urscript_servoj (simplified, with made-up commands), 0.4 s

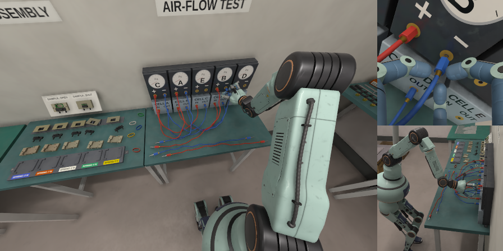R joints 24 38 106 138 52 -73, 652 -169 162, 94 13 -31, 16 -98 8, 22, tips 0 -20 132, 14 8 131, -18 10 133. Torso joints 254. Base. Head -10 54. Camera 45 198 693, 58 -10 -81, -17 -98 0
servoj([0.4219, 0.6666, 1.8512, 2.4146, 0.9026, -1.2688])
rq_move(215)
set_thumb([0.000, -0.020, 0.132])
set_index([0.014, 0.008, 0.131])
set_middle([-0.018, 0.010, 0.133])
set_torso([0.254])
set_base([0.000, 0.000, 0.0000])
set_head([-0.1746, 0.9425])

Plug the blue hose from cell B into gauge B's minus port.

servoj([0.4219, 0.6674, 1.8488, 2.4125, 0.9015, -1.2656])
rq_move(232)
set_thumb([0.000, -0.014, 0.133])
set_index([0.012, 0.007, 0.133])
set_middle([-0.013, 0.007, 0.133])
set_base([0.000, 0.000, -0.0002])
set_head([-0.1769, 0.9402])
